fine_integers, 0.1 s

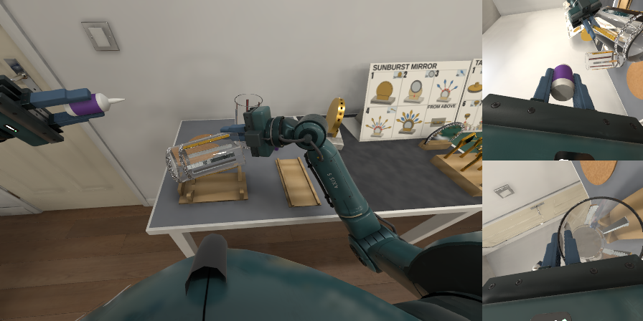R 482 -25 196, 51 81 -30, -27 -18 -95, 8. L 437 221 317, 28 -96 0, 32 10 -94, 31. Base. Head -8 45. Camera 110 -11 464, 70 -10 -71, -14 -99 0
48180,-2546,19587,-17703,6480,-2953,827,43713,22108,31707,556,19552,-18593,3060,0,0,0,-1410,7883

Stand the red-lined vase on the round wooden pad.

49008,-1363,21416,-18408,5229,-3278,0,43672,22105,31710,587,19538,-18571,2088,1,-2,-2,-1400,7872
